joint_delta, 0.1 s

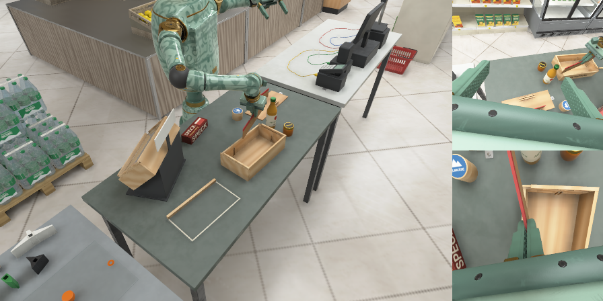R joints 76 58 -83 88 -108 87 -84, 484 -307 188, 1 31 -95, 100 -7 -1, 2. L joints 71 64 -38 136 99 -80 -127, 432 175 485, 68 -53 -51, -63 -77 -3, 110. Torso joints 457. Base. Camera 805 -1423 1020, -29 68 -68, 93 37 -2

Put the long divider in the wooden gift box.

R487514514421519481488498 B500500500
